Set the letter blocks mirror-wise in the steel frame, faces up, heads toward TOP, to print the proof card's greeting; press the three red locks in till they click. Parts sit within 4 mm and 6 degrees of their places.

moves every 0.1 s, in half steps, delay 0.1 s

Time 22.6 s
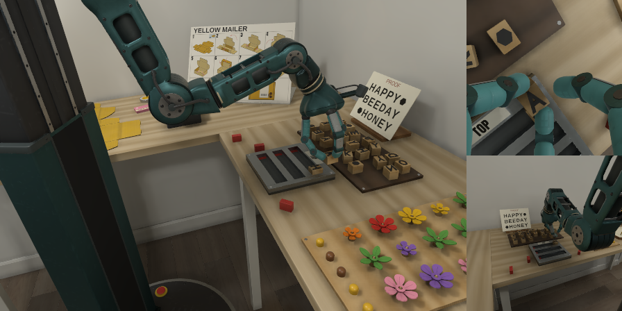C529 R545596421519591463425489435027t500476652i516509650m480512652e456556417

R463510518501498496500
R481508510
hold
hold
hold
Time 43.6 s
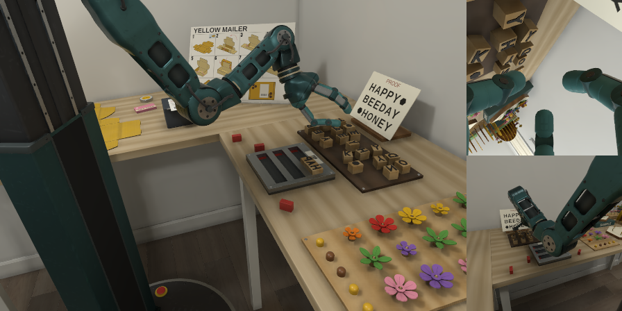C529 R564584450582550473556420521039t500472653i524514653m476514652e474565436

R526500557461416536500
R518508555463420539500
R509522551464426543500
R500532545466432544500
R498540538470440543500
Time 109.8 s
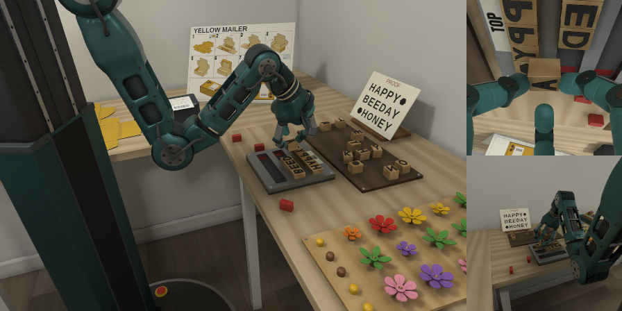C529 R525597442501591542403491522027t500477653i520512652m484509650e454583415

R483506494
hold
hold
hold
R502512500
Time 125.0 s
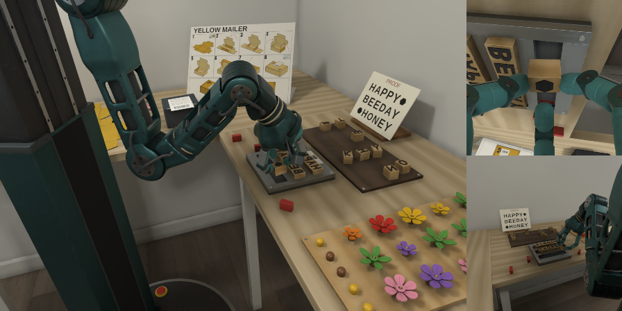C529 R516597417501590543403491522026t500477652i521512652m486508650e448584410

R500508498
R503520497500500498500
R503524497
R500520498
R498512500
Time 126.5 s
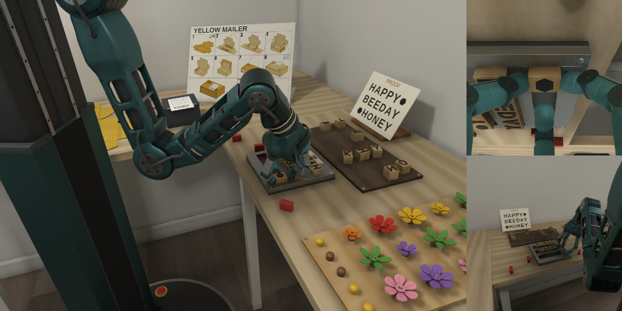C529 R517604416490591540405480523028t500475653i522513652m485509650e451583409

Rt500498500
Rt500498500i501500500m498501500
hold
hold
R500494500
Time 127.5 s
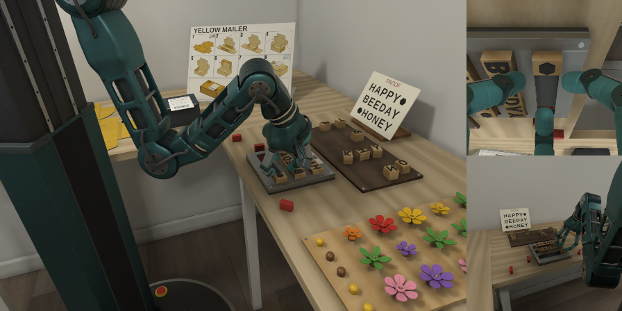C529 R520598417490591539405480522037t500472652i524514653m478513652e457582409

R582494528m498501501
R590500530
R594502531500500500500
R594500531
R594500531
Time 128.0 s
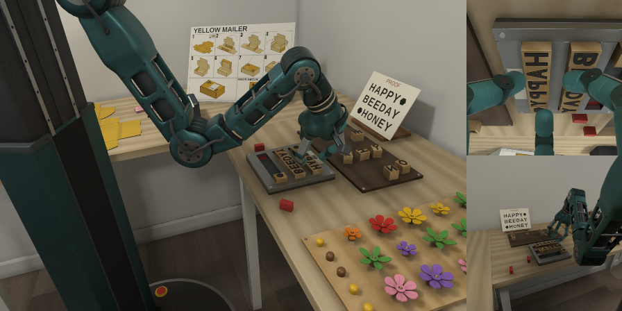C529 R542598425489591539404479521038t500472652i524514653m477514653e475576410

R594500531500500500500
R594500531
R592500531
R580500526500500498500
R567500521
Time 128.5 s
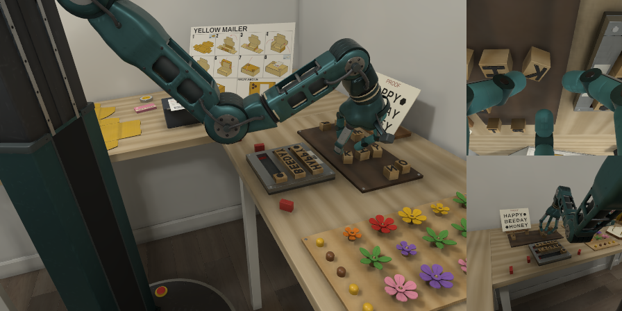C529 R565598433488591539405479521038t500472652i524514653m477514653e493564413

R550500515
R536500512
R519500506
hold
hold
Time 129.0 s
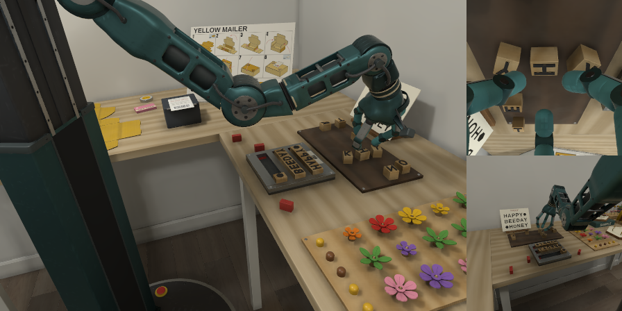C529 R573598435489591539404479521038t500472652i524514653m477514653e499558414

hold
R497512505500498500500
R495524511500496500500
R495528513
R496522509
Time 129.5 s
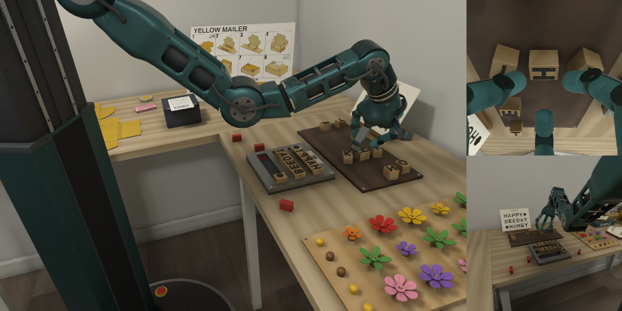C529 R573601437488591539404479519038t500472652i524514653m477514653e498559415

R499516504
R500512502t500502500i497498500m503498500
R500508500t500501500i497498499m503499499
Rt500504499i494496498m506496498
Rt500505499i494497498m506497498
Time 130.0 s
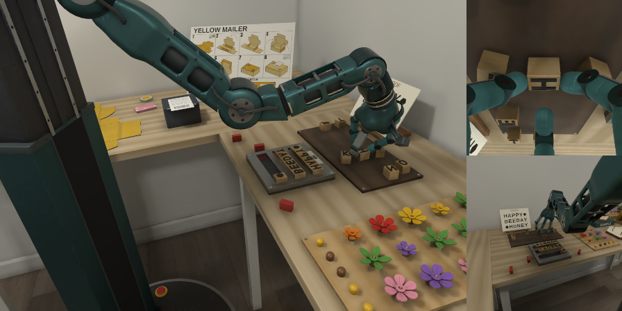C529 R572604438488591539404479519032t500474652i521512652m480512652e497560415

Ri495497498
Rt500504499
Ri495497498m502499499
hold
Rt500504499
R500498500
R500492500
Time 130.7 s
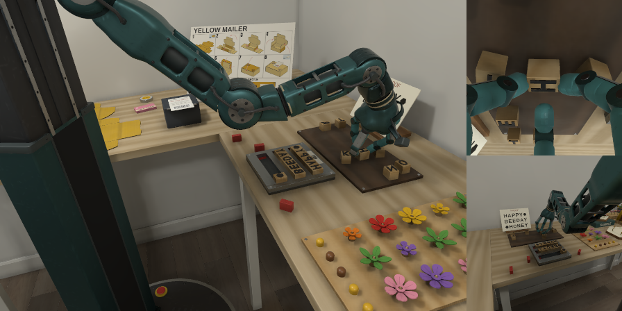C529 R572604438488591539404479519027t500476652i520511652m485509650e497560415

R500482500
R496468499500500498500
R488460497
R461468489501500496500
R434482481501502496500
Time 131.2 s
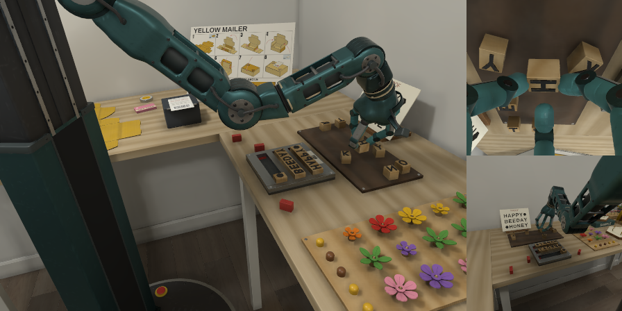C529 R569597437490591539404481519027t500476652i520511652m485509650e496562415

R413494477501502496500
R407498475501500496500
R403500476503500497500
R403502474503500497500
R403502474501500494500
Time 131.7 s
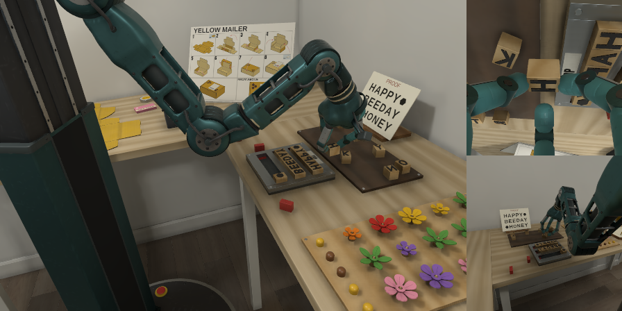C529 R546596431495591541403486521027t500476652i520511652m485509650e476575412

R403502474501500494500
R403500474503502497500
R407500475503502497500
R420502480501500496500
R432504483500500498500
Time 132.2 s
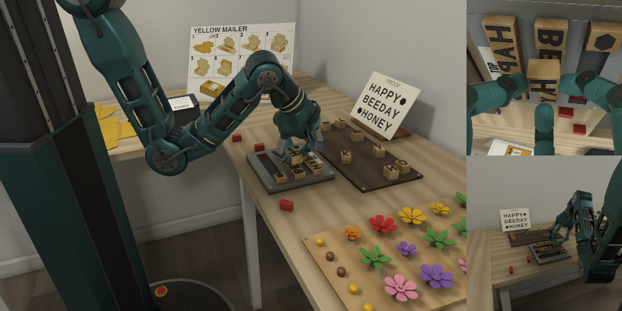C529 R523596425501591542403491522027t500476652i520511652m485509650e454583411

R450506487500500498500
R465508490
R482506496
R494504499
hold
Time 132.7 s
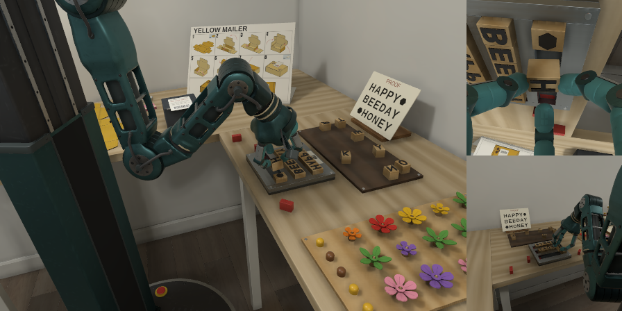C529 R515597423502591542403492522027t500476652i520511652m485509650e445584411

hold
R500512498500500498500
R500524498
R498526498502500498500
R498516498
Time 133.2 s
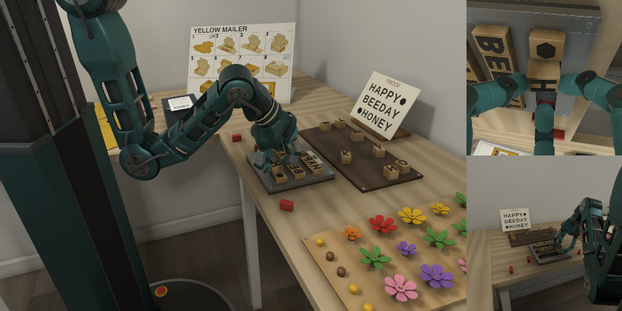C529 R515601422502590543403492521027t500476652i520511652m485509650e442584412

R498508498
R496504499
R498504500497500503500
R502506498496500507500
R507510497496498518500t500505498i496498499
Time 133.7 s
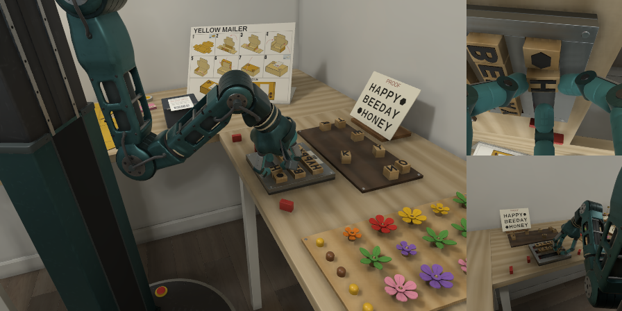C529 R515603422500591542403491522027t500476652i520511652m485509650e442584412

R509510498495500523500t500504498i497498499
R506506499t500501500i499500500
R502502500497500505500t500499500i500500499m499500500
R498500500t500498500i501501499m499501500
R498500502500500500500t500497500i501501500m498501500
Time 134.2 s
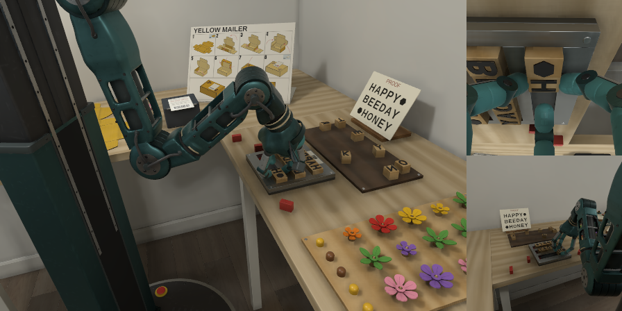C529 R515604422491592539404481522028t500474652i521512652m484509650e449583411

Rt500497500i502501500m497502500
R500500500
hold
hold
Rt500498500
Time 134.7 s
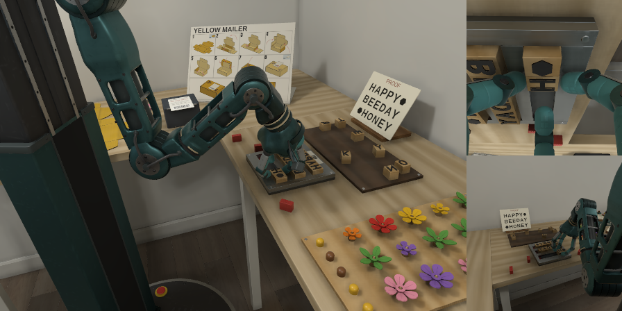C529 R515604422491591540404481522033t500472652i522513652m481511650e449583411

hold
R500494500t500498501
R502486500500502500500
R506474499500512500500
R515466499500524500500t500501500m498501501
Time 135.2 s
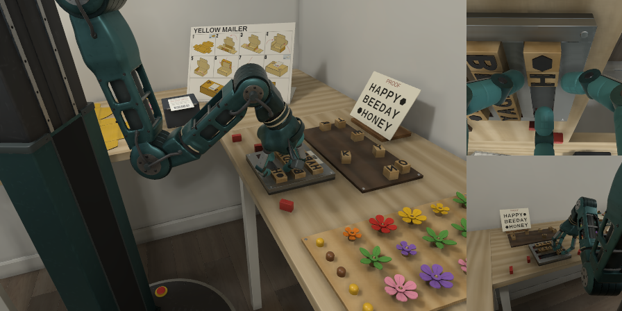C529 R516602422492591540405481525035t500470653i523513652m481511650e450583411

R539472498500534500500i501500500m497502501
R568486499500542502500m496502502
R589496497500548502500t500501500i501501501
R601498498500552500500m497501501
R605500497500556500500
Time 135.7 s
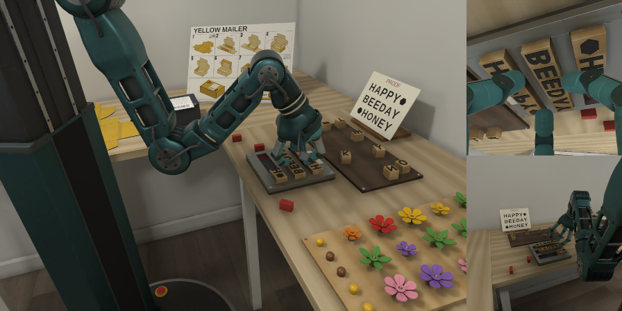C529 R533598421506591540421480558038t500472653i524514652m477513652e463580411

R605500497500560500500
R603500496500562498500
R604500494498562498500
R604500494498562500500
R606498495500562500500
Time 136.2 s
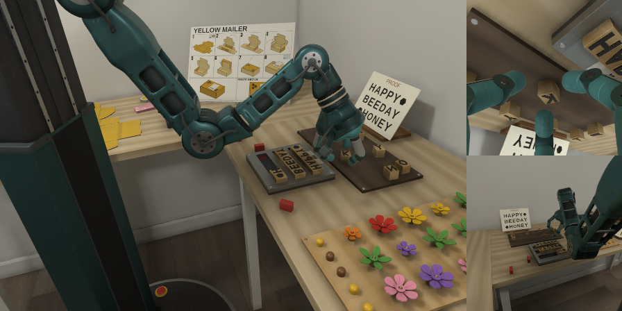C529 R561598420526591531462480590039t500472653i524514653m476514652e481572415

R602498494500558500500
R599500495500556500500
R587500495498552500500
R573500496498546500500
R554500498500540498500
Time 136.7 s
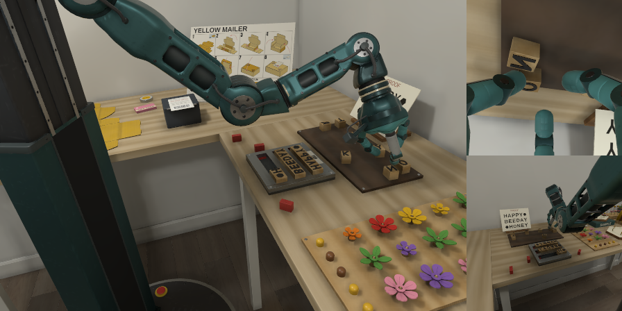C529 R585598418537592516508480598039t500472653i524514653m476514652e501556419

R539500498500532498500
R521500498500518500500
hold
R500500500500502500500
hold
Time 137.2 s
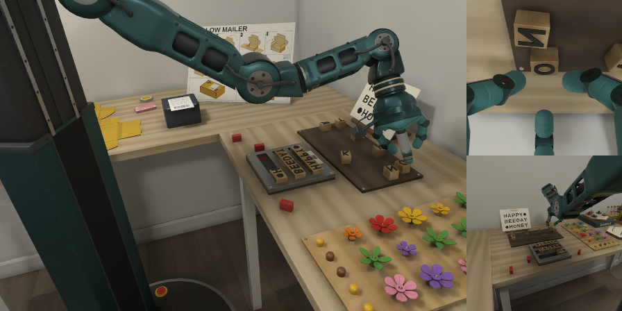C529 R591598417539591510522480595039t500472653i524514653m476514652e507549421

hold
R503512503
R509524504
R511528505
R510522502
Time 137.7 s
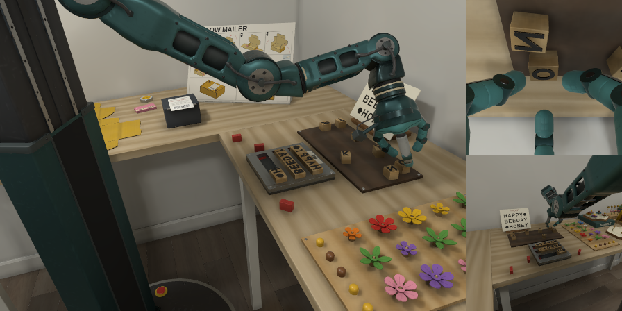C529 R592602418539591510523480595039t500472653i524514653m476514652e508547421

R504516501
R502510500t500504500i497498500m502499501
R500508500t500505500i496498500m504498501
Rm504498500
Rt500504498i495497498m504498498
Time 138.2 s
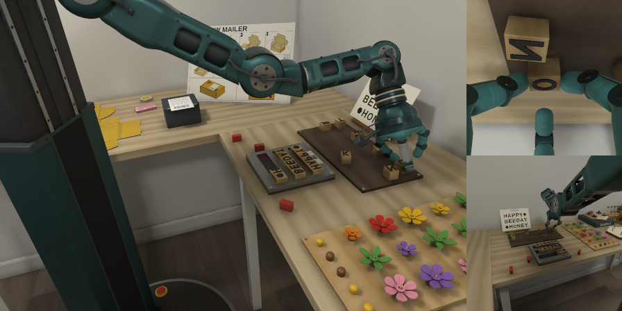C529 R593604418539591510523480595032t500476653i521512653m479512653e509546421

Rt500505498i494496497m505497497
Rt500504498
Rt500505499i494496498m503498499
hold
hold
R500492500
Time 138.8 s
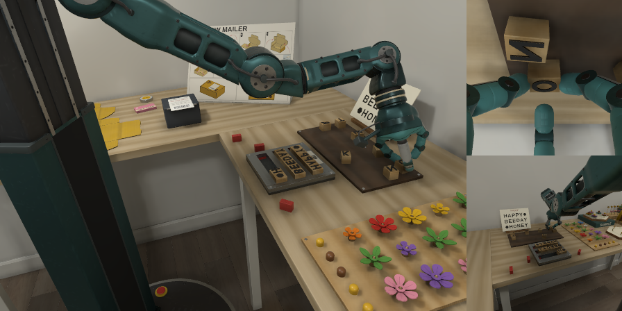C529 R593604418539591510523480595027t500477653i520512652m484509650e509546421

R498480500500498500500
R493466503500486500500t500504498i495497498m499501500
R481460502498476498500t500503499i496498499m498501501
R454470506499466496500i497498499m497501501
R426486508498460498500t500504498i495497498m500500501
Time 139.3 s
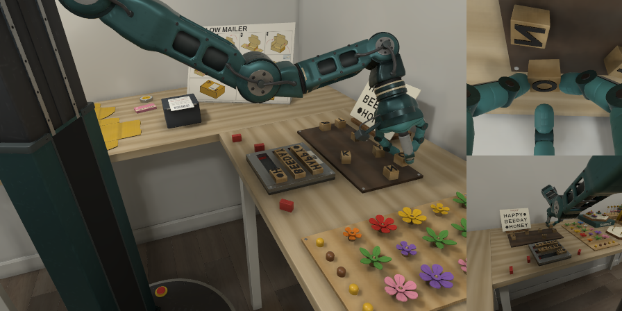C529 R590597419539591514511480597028t500477653i521512653m483510651e503554420

R405496512498454498500
R395498512497448495500t500504499
R391500513497444495500
R391500513497440495500
R391500513499438496500
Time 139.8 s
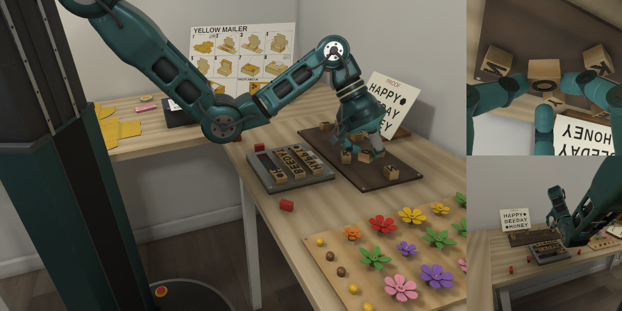C529 R565596422533590528468483593028t500477653i521512653m483510651e480573416

R391500511499438496500t500503499i496498499m499501500
R391500511497438495500t500502499i497498499m498501500
R393500511497440495500m497501500
R393500513497442495500i497499499
R393500511499444496500
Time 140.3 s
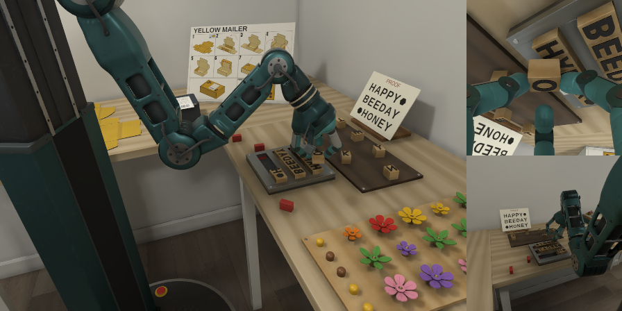C529 R537596426519590539424488564029t500476653i521512653m482511651e457582413

R406502510498448498500t500504499i495497498m502499500
R421502507498452498500t500505498i493496497m503498499
R441506505498460498500
R460508504498468498500i494497497
R479506502500480500500t500503499i495497498m499500500
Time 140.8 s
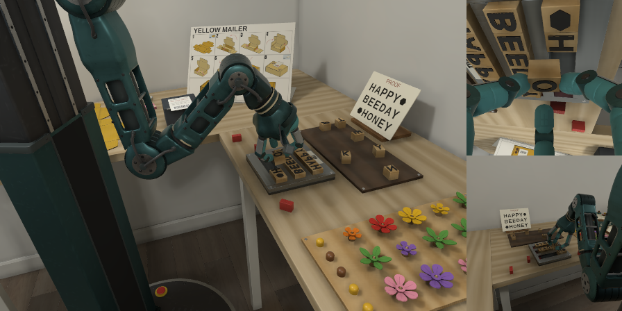C529 R515597428505590542404492528027t500477653i520512653m483510651e443584412

R492502500
Rt500504498m500500501
Rt500505498i494497498m501499500
R500502500
R500512498
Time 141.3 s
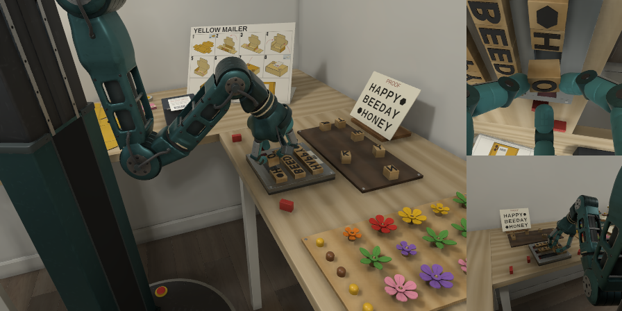C529 R513598428502590543403492522027t500477652i521512652m483510651e443584412

R501522496500502500500
R503522497
R500516498
R498508500t500504499
R496504499
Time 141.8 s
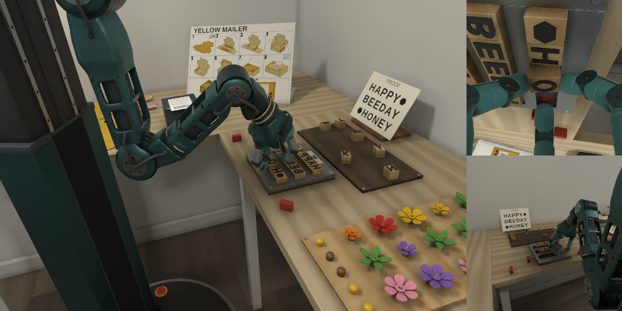C529 R514602427502590543403492523027t500477652i521512653m484509651e440584412

R498504500499500504500
R502506498496500507500i495498498m499500500
R507510497495500515500t500504499i497498499
R509510496495500523500t500503499i498499499m498501500
R506506499496500520500t500501500i499500500m499500500
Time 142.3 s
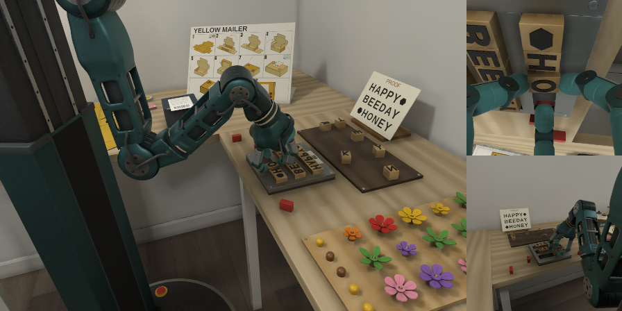C529 R514604427495591541404485523028t500476653i520512653m483510651e446584412

R502502500t500499500i501500500
R498500502
R496500501t500498500i501501500m499501500
Rt500497500i502501500m498501500
Rt500497499i503502499m497502500
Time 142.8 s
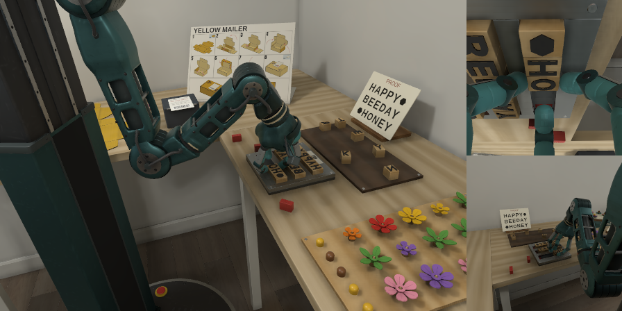C529 R514604427490591539405479523031t500474653i522512653m482510651e448584412

Rt500497499
Rt500497500i501501500
hold
R500494500t500497501
R502486500500502500500
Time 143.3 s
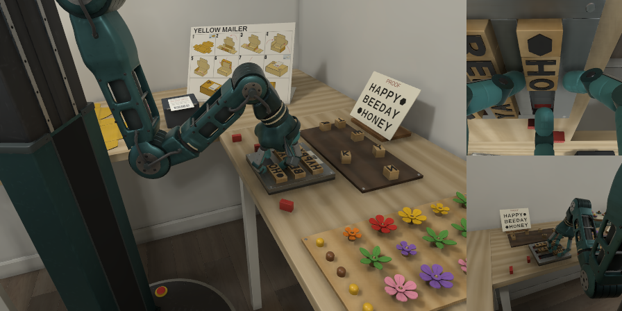C529 R514604427490591539405479523037t500472652i524514652m480512651e448584412

R506474499500514500500t500499501
R515466497500528500500t500501500m499501501
R541472493500542500500t500502500m498501501
R569484486500552500500m497501501
R594496482500560500500
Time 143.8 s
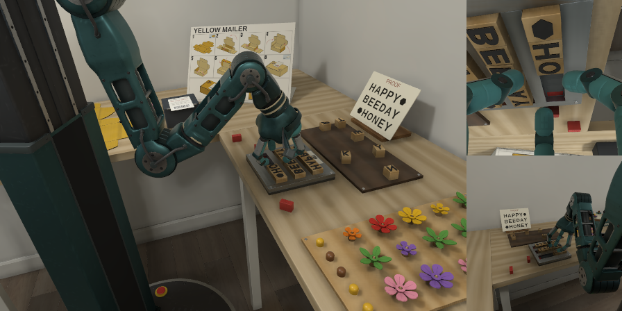C529 R520598426499591541412479544038t500471653i524514653m479512652e455582412

R605500480500564500500m498501501
R609502479498570500500
R609500479498572500500
R610500477498574498500
R610500477498574498500
